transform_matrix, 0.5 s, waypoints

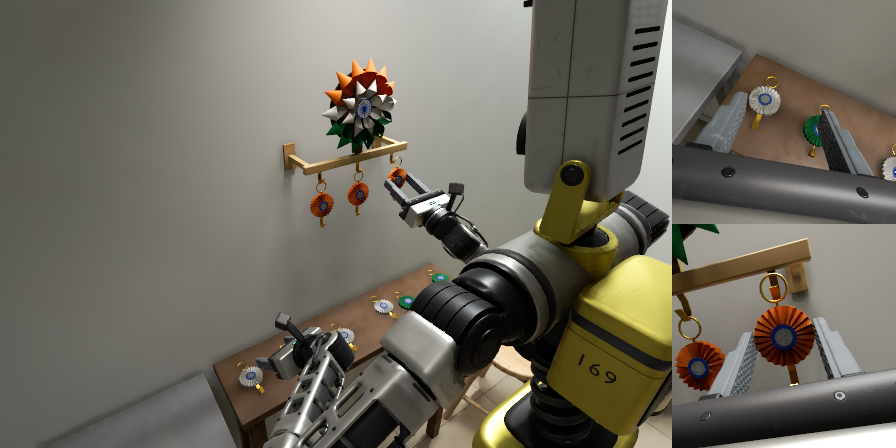R 466 -63 424, 94 1 33, 1 -100 0, 54. L 410 319 139, 79 22 -57, 26 -97 0, 68. Camera -160 530 801, 72 -47 -50, -55 -83 -1
right matrix: -0.331 0.009 0.944 0.466 -0.004 -1.000 0.008 -0.063 0.944 -0.001 0.331 0.424; gripper: 0.054
left matrix: 0.553 0.262 0.791 0.410 0.149 -0.965 0.216 0.319 0.820 -0.002 -0.573 0.139; gripper: 0.068

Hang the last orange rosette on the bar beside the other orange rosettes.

right matrix: -0.330 0.004 0.944 0.484 -0.003 -1.000 0.003 -0.062 0.944 -0.002 0.330 0.410; gripper: 0.050
left matrix: 0.552 0.262 0.792 0.410 0.151 -0.965 0.215 0.319 0.820 0.001 -0.572 0.139
